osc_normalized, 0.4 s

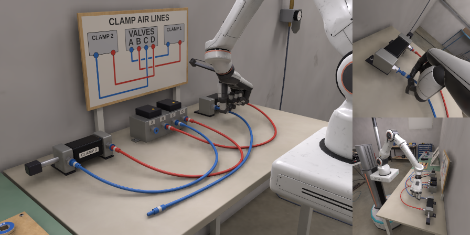R 596 -244 31, 3 0 -100, 6 -100 0, 0, tips 24 56 155, 26 78 157, 9 64 89, -15 61 79, -32 60 72. Base. Camera -125 802 473, 65 -68 -34, -72 -69 -1

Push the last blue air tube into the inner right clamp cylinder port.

[0.013, 0.016, 0.027, -0.007, 0.107, -0.069, 1.00, 0.000, 0.000, 0.000, 0.000, 0.000, 0.000, 0.000, 0.000, 0.000, 0.000, 0.000, 0.000, 0.000, 0.000, 0.000, 0.000, 0.000, 0.000]
